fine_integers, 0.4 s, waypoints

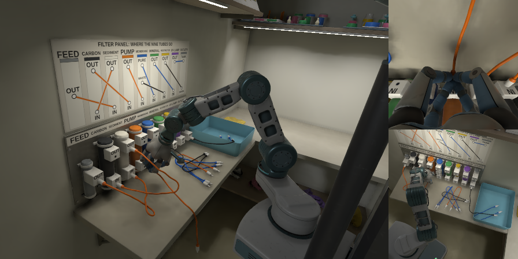R 581 207 934, 40 13 -91, 40 87 30, 5, tips 0 -15 155, 14 0 155, 0 8 152, -9 0 152. Base. Camera -102 664 1472, 64 -65 -40, -68 -72 8
58141,20669,93403,6626,26767,3137,467,0,-1545,15459,1362,0,15481,0,822,15228,-852,0,15221,0,0,0

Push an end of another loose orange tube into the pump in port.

58161,20670,93407,6625,26766,3137,0,0,658,14056,-1854,0,12976,0,-1817,13027,1777,0,13108,-1,0,-2
